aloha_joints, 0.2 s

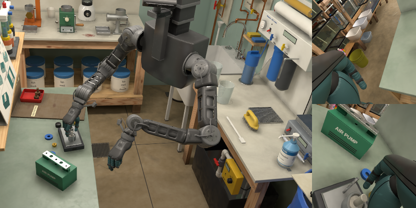R joints -1 34 -21 112 18 -61 20, 481 -223 87, 1 -1 -100, 98 20 1, 32, tips 15 14 125, 15 80 126, 7 43 74, -10 40 66. L joints 30 38 -43 110 18 -82 56, 553 202 188, 1 1 -100, -98 -18 -1, 16, tips 15 -25 124, 15 -69 126, 7 -43 74, -10 -40 66. Torso joints 631. Base. Camera 1422 1078 1342, -66 -52 -54, -68 73 12
[0.519, 0.672, -0.748, 1.912, 0.310, -1.428, 0.969, 0.16, 0.015, -0.025, 0.124, 0.015, -0.069, 0.126, 0.007, -0.043, 0.074, -0.010, -0.040, 0.066, -0.014, 0.586, -0.375, 1.957, 0.314, -1.062, 0.356, 0.33, 0.015, 0.014, 0.125, 0.015, 0.080, 0.126, 0.007, 0.043, 0.074, -0.010, 0.040, 0.066, 0.631, 0.000, 0.000, 0.000]

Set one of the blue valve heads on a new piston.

[0.520, 0.671, -0.748, 1.912, 0.310, -1.428, 0.969, 0.16, 0.015, -0.025, 0.124, 0.015, -0.069, 0.126, 0.006, -0.043, 0.074, -0.010, -0.040, 0.066, -0.011, 0.591, -0.371, 1.971, 0.319, -1.077, 0.357, 0.34, 0.015, 0.014, 0.125, 0.015, 0.080, 0.126, 0.007, 0.043, 0.074, -0.010, 0.040, 0.066, 0.631, 0.000, 0.000, 0.000]
